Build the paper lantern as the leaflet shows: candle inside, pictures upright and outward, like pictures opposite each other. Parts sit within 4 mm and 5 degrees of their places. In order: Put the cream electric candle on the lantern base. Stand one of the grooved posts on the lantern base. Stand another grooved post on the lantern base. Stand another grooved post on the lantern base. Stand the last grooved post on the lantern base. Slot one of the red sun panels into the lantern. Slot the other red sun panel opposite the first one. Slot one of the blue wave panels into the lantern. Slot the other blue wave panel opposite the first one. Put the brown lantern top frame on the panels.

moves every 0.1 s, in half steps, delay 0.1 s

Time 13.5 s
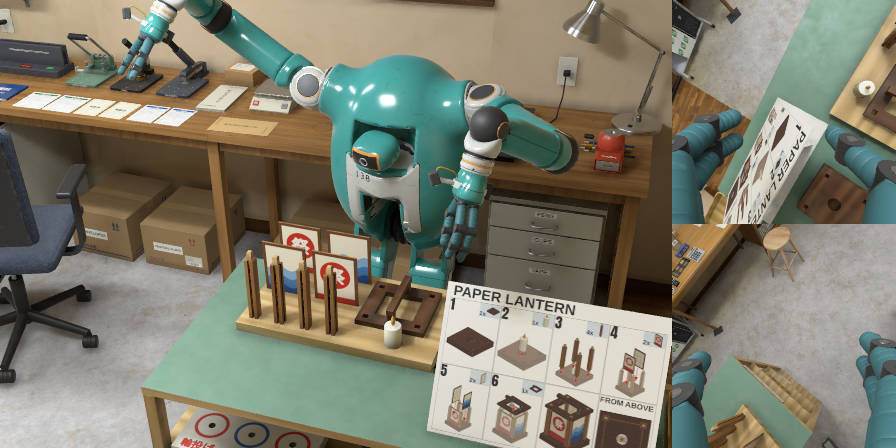C530 R376673725449575458467528590126t500425646i512574647m488574647e416667813 L551714591471591471489527596074t500546646i512455647m488455647e611698656

L573496429494498478500
L568498435492498477500
L559500446492498477500
L544504461494498481500
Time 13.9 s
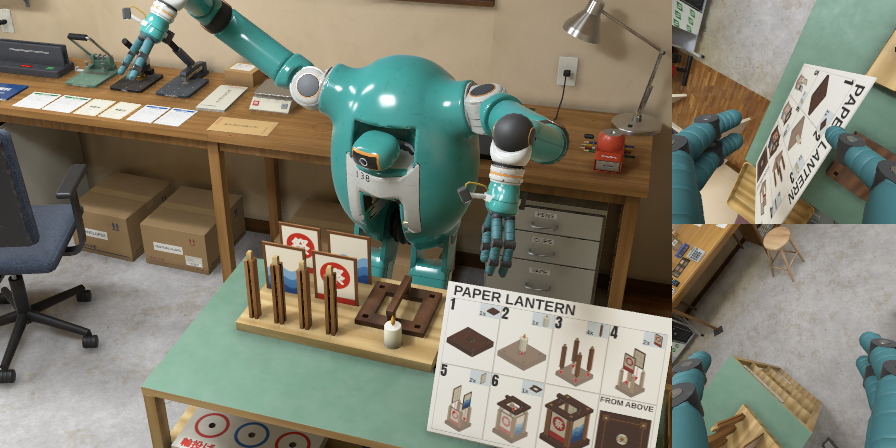C530 R376673725449575458467528590126t500425646i512574647m488574647e416667813 L567713576486594468493532595074t500546646i512455647m488455647e605692656

L533504473496500486500
L518504485497500494500
hold
hold
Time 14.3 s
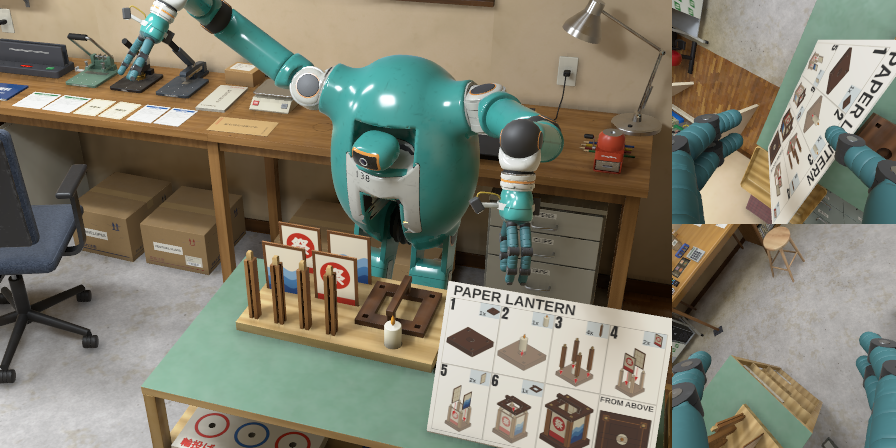C530 R376673725449575458467527590126t500425646i512574647m488574647e416667813 L573714571493594466496534594074t500546646i512455647m488455647e601689655

hold
L479502518500506496500t500495500i500508500m500508500
L456504539499514490500i500510500m500510500
L439510558498520487500i500505500m500505500e521526500
